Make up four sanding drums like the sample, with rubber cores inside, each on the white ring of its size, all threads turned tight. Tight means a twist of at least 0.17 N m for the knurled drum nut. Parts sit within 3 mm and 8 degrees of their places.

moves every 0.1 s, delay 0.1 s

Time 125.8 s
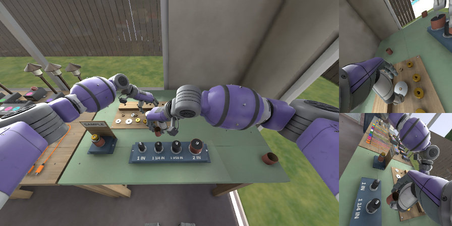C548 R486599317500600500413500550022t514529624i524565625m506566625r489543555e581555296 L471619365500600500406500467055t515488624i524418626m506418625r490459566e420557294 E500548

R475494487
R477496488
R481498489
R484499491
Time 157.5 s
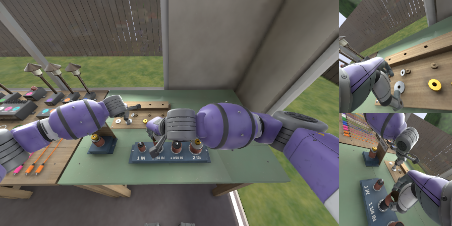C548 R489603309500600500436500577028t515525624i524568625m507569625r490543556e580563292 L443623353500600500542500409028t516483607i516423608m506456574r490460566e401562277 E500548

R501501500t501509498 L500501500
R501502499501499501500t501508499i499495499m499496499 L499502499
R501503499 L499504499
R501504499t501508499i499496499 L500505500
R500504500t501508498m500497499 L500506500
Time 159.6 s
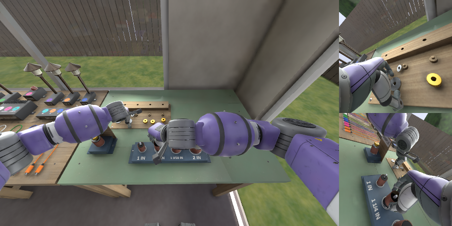C548 R489611309499600500435499576029t515525624i524569625m506569625r490543556e581566290 L443630353500600500542500409028t516483607i516423608m506456574r490460566e402564277 E500548

R500505500
R500506500
R500506500t499507499
R500504500
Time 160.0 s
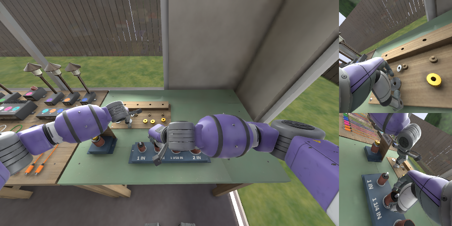C548 R489614309499600500436499576029t515525624i524569625m506569625r490543556e581568289 L443630353500600500542500409028t516483607i516423608m506456574r490460566e402564277 E500548

R500503500
hold
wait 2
L500501500
L500502500
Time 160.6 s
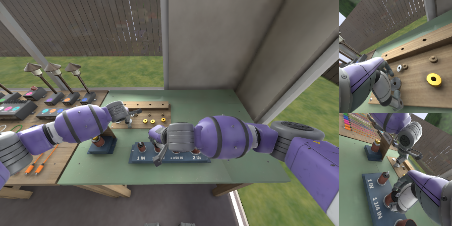C548 R489615309499600500436499576029t514525624i524569625m506569625r490543556e581568289 L443630353500600500542500409028t516483607i516423608m506456574r490460566e402564277 E500548

L500502500
L500502500
L501502500
L501503500
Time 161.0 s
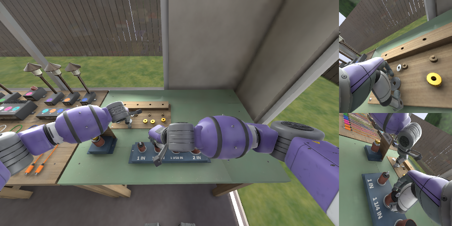C548 R489615309499600501436499576029t514525624i524569625m506569625r490543556e581568289 L443631353500600500542500409028t516483607i516423608m506456574r490460566e402565277 E500548

Rt502507499 Lt501494500i500505500
L500502500500500500500
hold
L500503499i501505501
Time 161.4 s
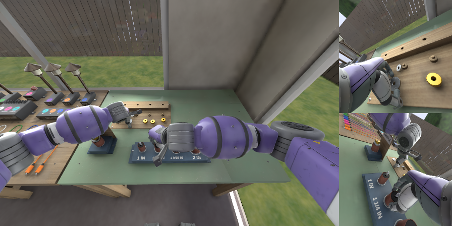C548 R489615309499600501436499576029t515525624i524569625m506569625r490543556e581568289 L443631353500600500542500409023t516479607i517427607m506456574r490460566e402565277 E500548

hold
Lt500503500i500501500
Lt500500499i500501499m500500499r500500499
Lt500498499i500503499m500500497r500500497
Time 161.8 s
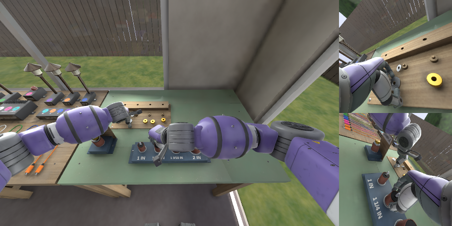C548 R489615309499600500436499576029t515525624i524569625m506569625r490543556e581568289 L443631353500600501542500409021t516479606i517429607m506456574r490460566e402565277 E500548

L501502499
Lt500496500i500504500m500500497r500500497
Lt501496499i501505499m500500497r500500497
Lm500500497
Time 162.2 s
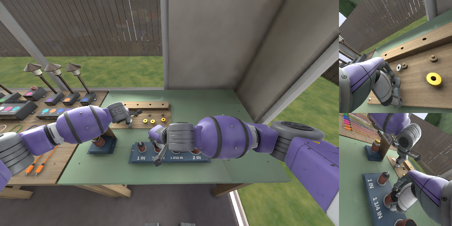C548 R489615309499600501436499576029t515525624i524569625m506569625r490543556e581568289 L443631353500600500542500409020t516478606i517430607m506456570r490460562e402565277 E500548

Rt499507498 Lm500500497r500500497
hold
Lt500496499m500500497r500499497
hold
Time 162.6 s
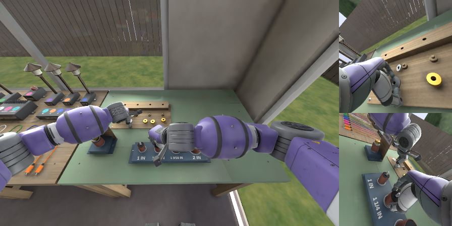C548 R489615309499600501436499576029t514525624i524569625m506569625r490543556e581568289 L443631353500600500542500409020t517477606i517430607m506456567r490459559e402565277 E500548

Rt501504500i499498500m500498500 Lm500500497r500499498
R500500500500501500500t500501500i500499500m500499500
Rt500499500i500501500m500501500 Lm500499498r500499498
Rt500499500i500502500m500501500
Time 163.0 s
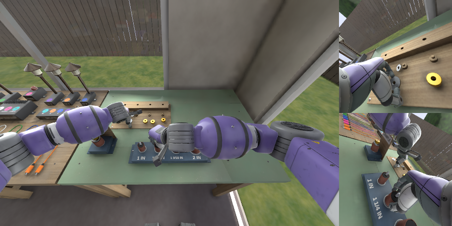C548 R489615309499600501436499577031t514523624i524569625m506570625r490543556e581568289 L443631353500600500542500409020t517477606i517430607m506456564r490458557e402565277 E500548

R500498501t500498500i500502500m500502500
R500494501t500498500i500503500m500503500
R500487500t500493500i500507500m500507500r500499502
R500480500t501493500m500507500r500499505
